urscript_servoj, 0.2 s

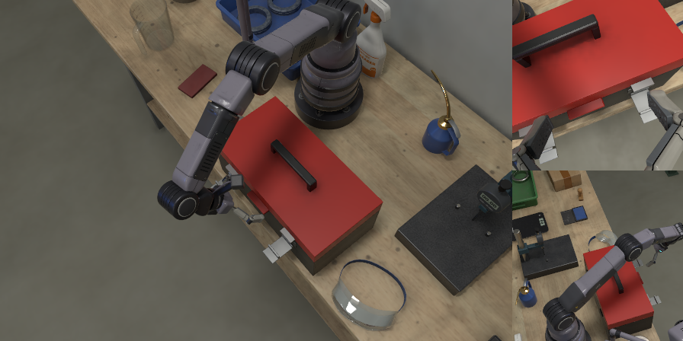R joints 27 60 57 20 102 24, 451 -153 250, -38 57 -73, 81 59 3, 92. Camera 841 -11 1166, -45 -14 -89, -13 99 -9
servoj([0.4677, 1.0464, 0.9930, 0.3481, 1.7729, 0.4140])
rq_move(0)

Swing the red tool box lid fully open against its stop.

servoj([0.4755, 1.1854, 0.8667, 0.2639, 1.8109, 0.3262])
